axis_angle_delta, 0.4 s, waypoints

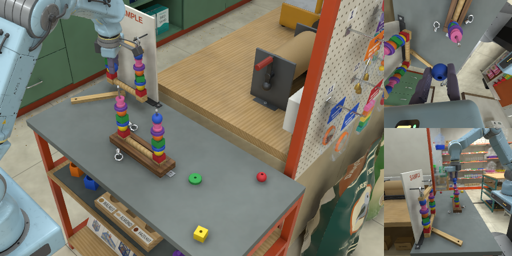R 570 140 276, -2 3 -100, -83 -56 0, 30. Camera -66 -765 963, 57 51 -65, 68 -73 2

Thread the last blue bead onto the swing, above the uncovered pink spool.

position: -2.2 1.7 -0.8; rotation: 0.03 -0.01 -1.00 4.5; gripper: 0.0
